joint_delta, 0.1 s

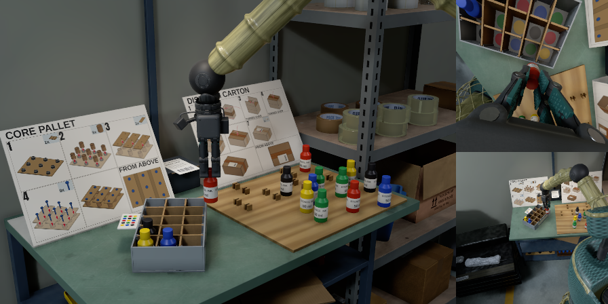R joints 128 -1 6 83 -6 -47 -13, 863 -159 173, -2 0 -100, 36 -93 0, 20. Torso joints 731. Base. Camera 368 1043 670, 33 -88 -33, -94 -35 0

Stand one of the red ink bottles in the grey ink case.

R466474511422509461516495 B500500500
